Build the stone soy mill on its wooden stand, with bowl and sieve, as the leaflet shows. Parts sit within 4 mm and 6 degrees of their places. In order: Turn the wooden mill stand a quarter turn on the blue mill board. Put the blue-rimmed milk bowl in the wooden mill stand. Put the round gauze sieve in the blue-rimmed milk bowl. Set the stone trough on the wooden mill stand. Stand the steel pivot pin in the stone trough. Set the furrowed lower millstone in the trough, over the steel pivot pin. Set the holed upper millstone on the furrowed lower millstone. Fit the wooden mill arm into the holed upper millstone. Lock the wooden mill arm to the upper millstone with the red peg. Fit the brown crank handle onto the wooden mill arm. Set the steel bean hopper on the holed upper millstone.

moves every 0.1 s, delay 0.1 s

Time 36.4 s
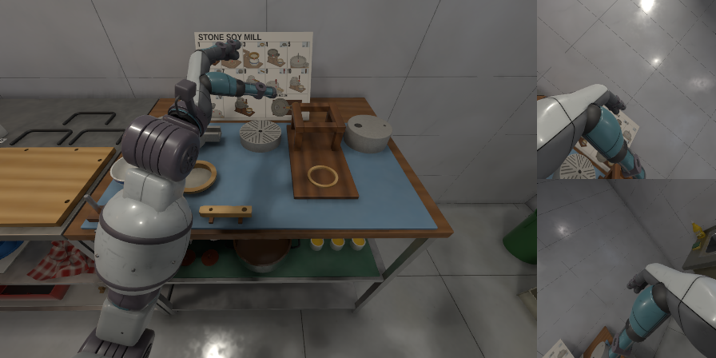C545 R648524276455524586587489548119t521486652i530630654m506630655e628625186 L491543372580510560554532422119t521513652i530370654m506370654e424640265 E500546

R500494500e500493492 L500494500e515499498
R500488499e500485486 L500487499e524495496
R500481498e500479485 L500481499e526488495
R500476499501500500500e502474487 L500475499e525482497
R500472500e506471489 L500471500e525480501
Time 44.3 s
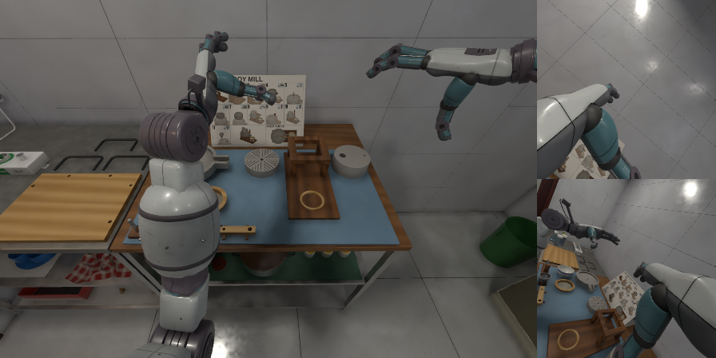C545 R574562368470591527428460556119t520456630i530659630m506660631e657583258 L491545384580510560554532422119t521545630i530340631m506340632e455646269 E500546

R503527511504491488500e507478503
R506527510503491488500e507478502
R509526509503492488500e506479502
R511524508503492489500e506480501
R513524506502493490500e506483499
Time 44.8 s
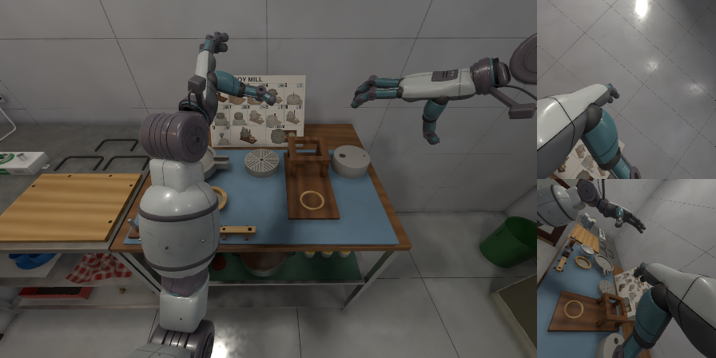C545 R577577374487595529412475540119t520456630i530659630m506660631e660572260 L491546385580510560554533422119t521545630i530340631m506340632e455646269 E500546

R514522505502494491500e505483499
R515521504502494492500e505485497
R515519503502494493500e504486498
R515518502501495493500e504488497
R515516502501496494500e503489498
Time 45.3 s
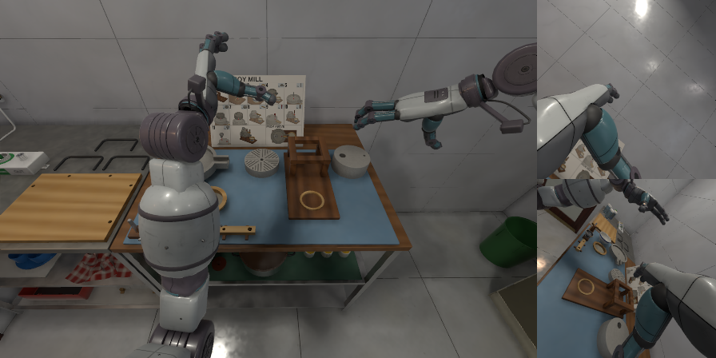C545 R585589376498595532405489528119t520456630i530659630m506660631e663564259 L491545384580510560554532422119t521545630i530340631m506340632e454646269 E500546

R514514502501497495500e503490497
R512512501501497496500e502492498
R510509501500498496500e502494498
R509508500500498497500e501495500
R507506500500498498500e502495498
